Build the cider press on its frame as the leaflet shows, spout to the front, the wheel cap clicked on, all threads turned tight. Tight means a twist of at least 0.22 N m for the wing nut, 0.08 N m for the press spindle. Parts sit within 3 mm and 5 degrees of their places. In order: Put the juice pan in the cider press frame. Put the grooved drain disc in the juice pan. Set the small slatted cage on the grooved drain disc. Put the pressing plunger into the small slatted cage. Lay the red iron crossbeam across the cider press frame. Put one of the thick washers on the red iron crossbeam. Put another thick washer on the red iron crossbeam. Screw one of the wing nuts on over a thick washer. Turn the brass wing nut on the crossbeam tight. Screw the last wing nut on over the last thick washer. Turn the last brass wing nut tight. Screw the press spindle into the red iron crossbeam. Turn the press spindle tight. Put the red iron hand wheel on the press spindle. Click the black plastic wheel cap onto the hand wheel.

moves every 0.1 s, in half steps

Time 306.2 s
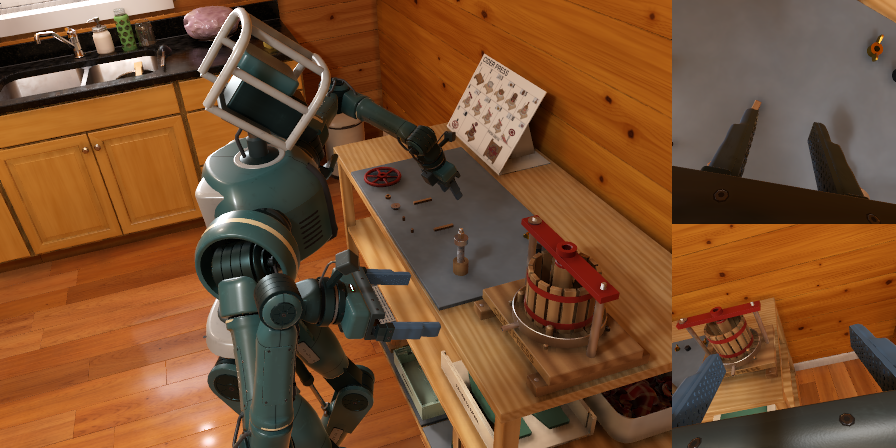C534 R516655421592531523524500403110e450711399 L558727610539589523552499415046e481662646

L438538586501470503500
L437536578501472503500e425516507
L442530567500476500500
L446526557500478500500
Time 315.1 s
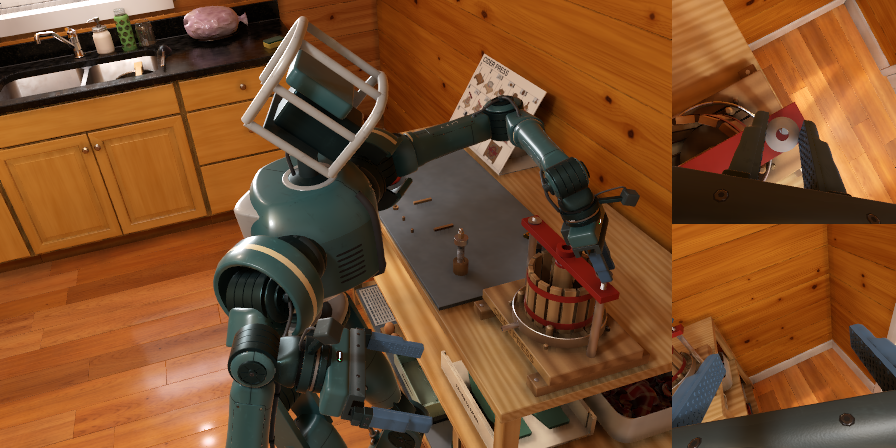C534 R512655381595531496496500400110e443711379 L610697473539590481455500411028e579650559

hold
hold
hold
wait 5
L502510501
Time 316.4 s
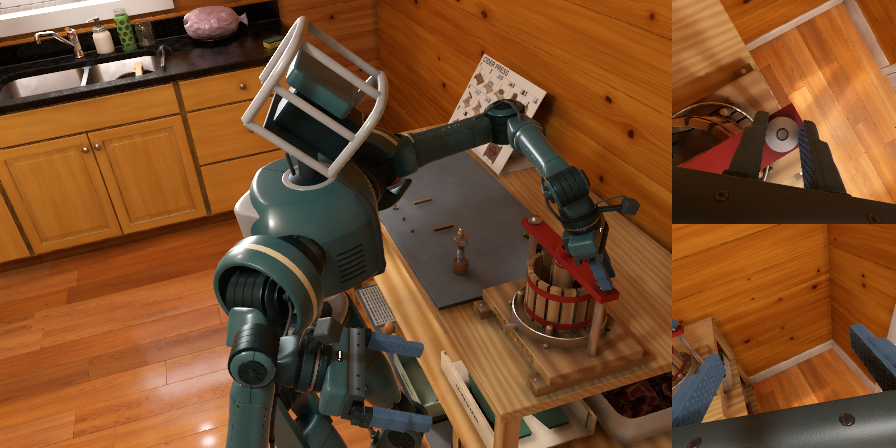C534 R512655382595531496496500400110e443711379 L610701473539590480454500411028e580652559

L500516500
hold
L500502500
hold
hold
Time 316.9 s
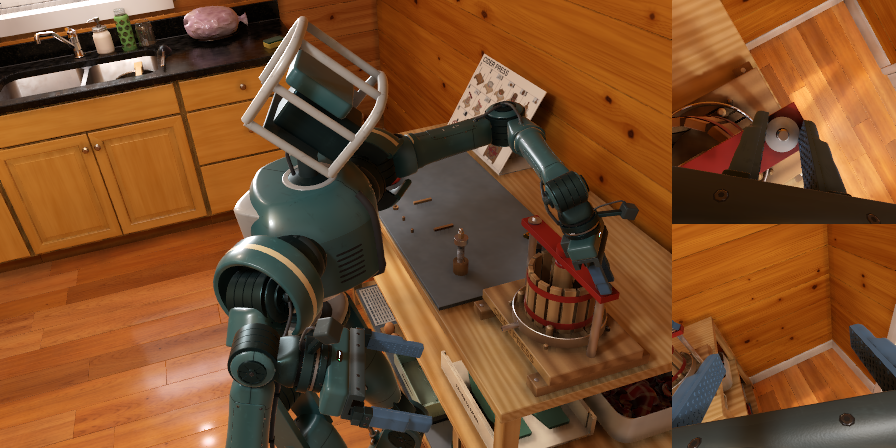C534 R512655382595531496496500400110e443711379 L610704473539590480454500411028e580653559

L500500500500500500510
hold
hold
hold
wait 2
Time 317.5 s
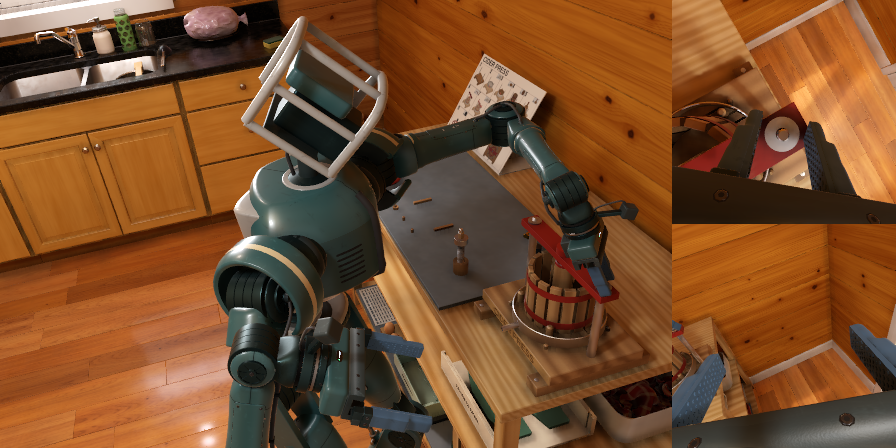C534 R512655382595531496496500400110e443711379 L610704473539590480454500411038e580653559

L501480503
L504462512500498500500
L513458545502492501500
L518472576502488504500e480484557
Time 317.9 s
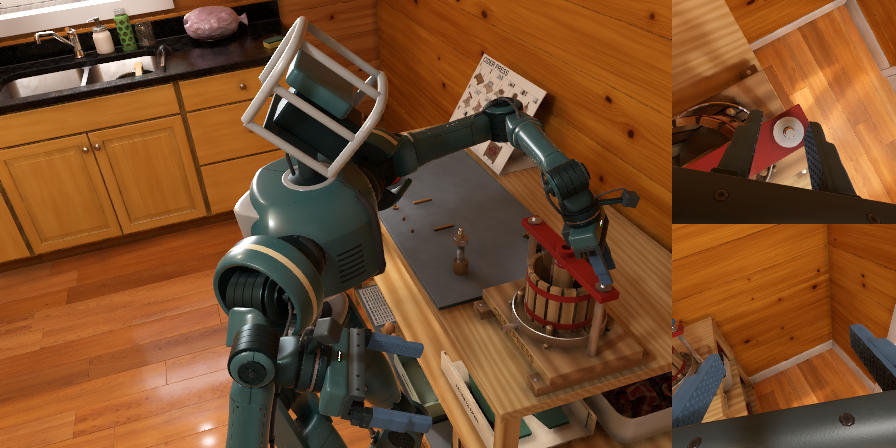C534 R512655381595531496496500400110e443711379 L611698477539590481457500410038e579650562

L520494598503482507500
L515514605503480509500
L510530609504478512500
L507534607505476511500
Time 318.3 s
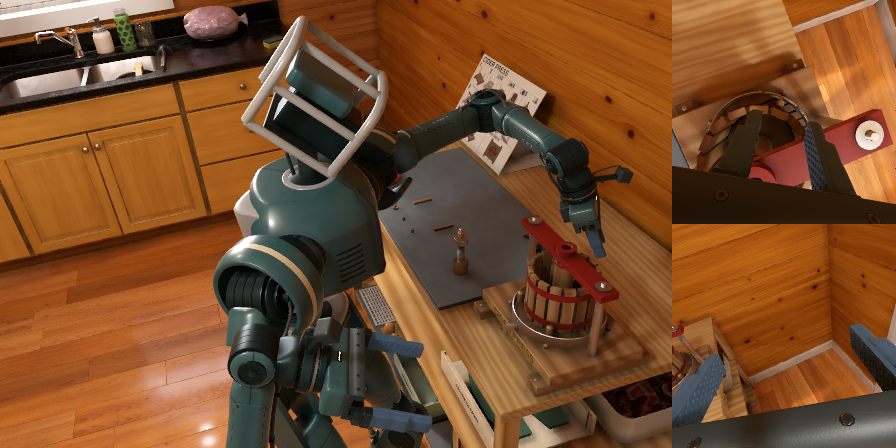C534 R512655382595531496496500400110e443711380 L615699498535593488470500405038e573652577

L505538603503474509500
L503542604502474511500
L502546603502474511500
L500548602503472514500
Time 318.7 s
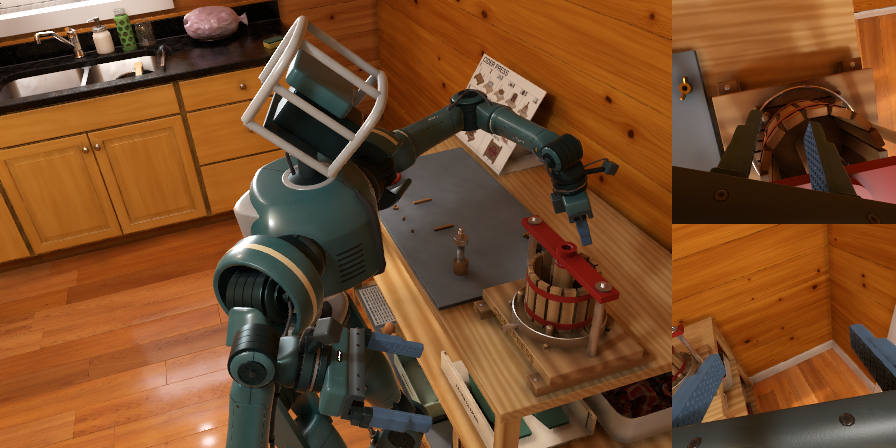C534 R512655382595531496496500400110e443711380 L616708520530595496488500401038e564656590

L500548599501472513500
L498548598501472513500
L497548600501472513500
L497548600499472512500
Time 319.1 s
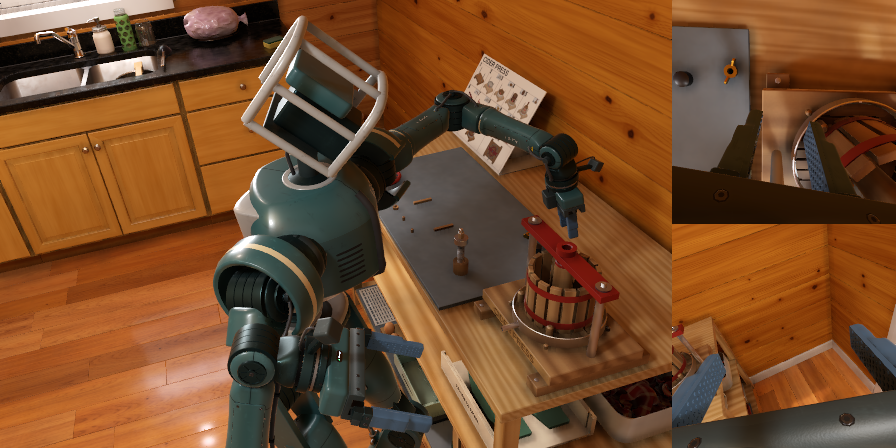C534 R512655382595531496496500400110e443711380 L615718542520598502509500400038e556659599

L496548597498472513500
L495548596498472513500
L494548593498474511500
L494546590499476509500
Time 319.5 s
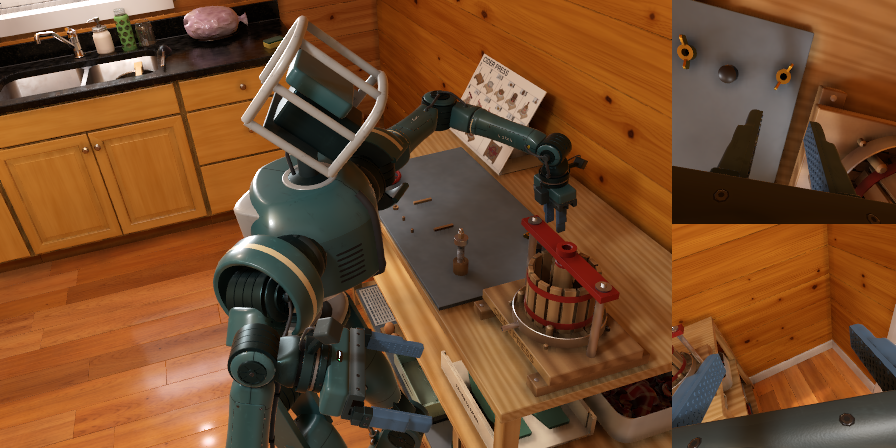C534 R512655382595531496496500400110e443711380 L615727560512599504527500404038e548661604

L494540576497480508500
L495534564498484506500
L496536570497484508500
L495540581495482507500
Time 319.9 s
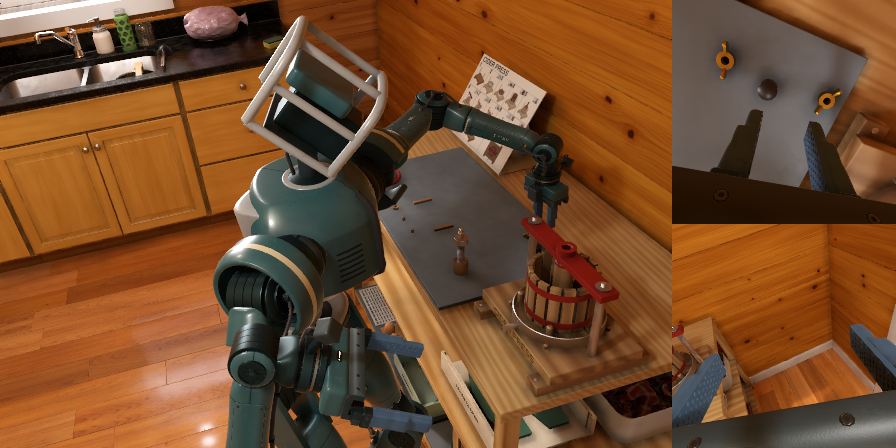C534 R512655382595531496496500400110e443711380 L613736578505600503541501409038e544661607

L494544586495482507500
L494542579497484505500
L495532560498488503500
L496522541501492503500
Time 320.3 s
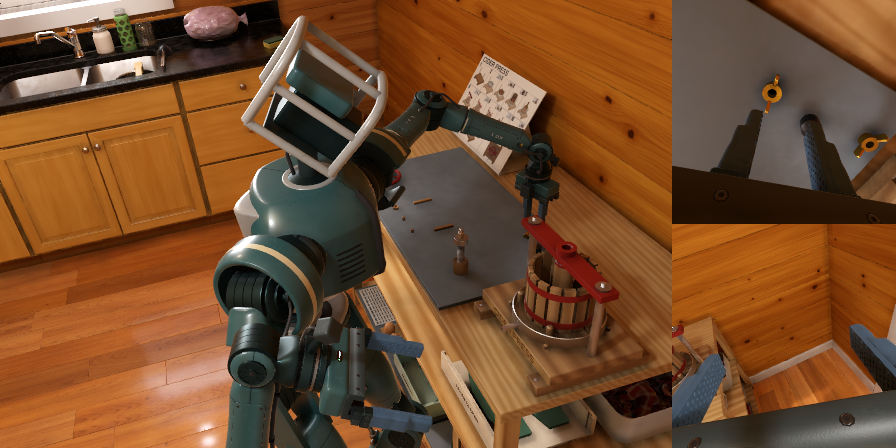C534 R512655382595531496496500400110e443711380 L612745594500600500552500414038e543662608

L498508520
L500502507
hold
hold
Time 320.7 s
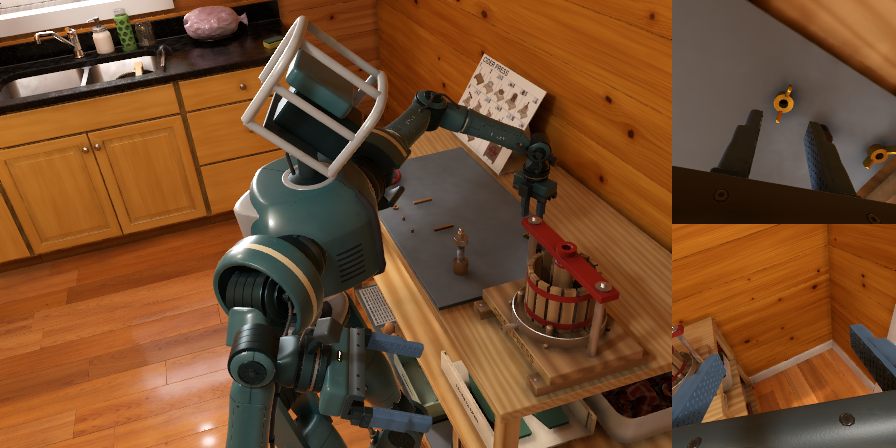C534 R512655382595531496496500400110e443711380 L612746597500600501553501415038e543662608

L501522498500508500500
L500544500500514500500
L500554500500514500500
L500550500500512500500
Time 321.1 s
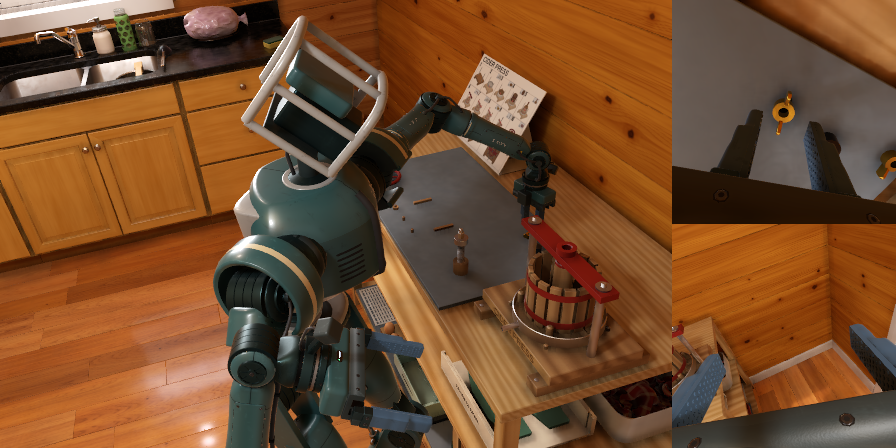C534 R512655382595531496496500400110e443711380 L612754597500600501546501411038e546663606

L500544500500508500500
L500536500
L500522500
hold
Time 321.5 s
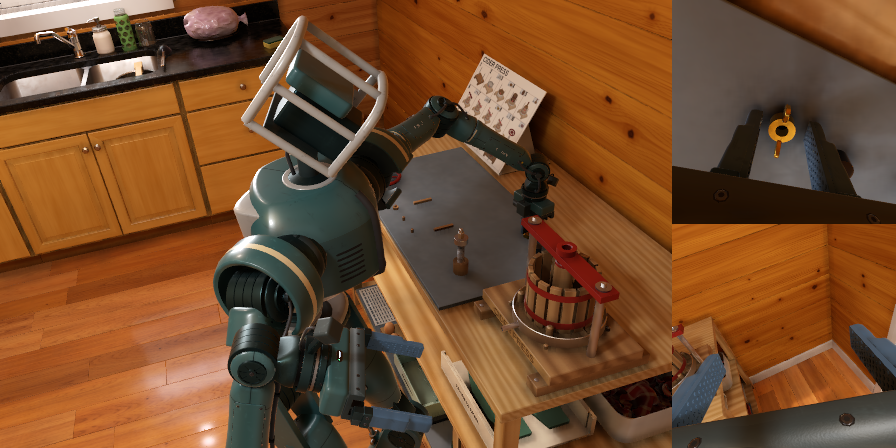C534 R512655382595531496496500400110e443711380 L612761597499600501543501410038e549665604

hold
L500500500500500500462
hold
hold
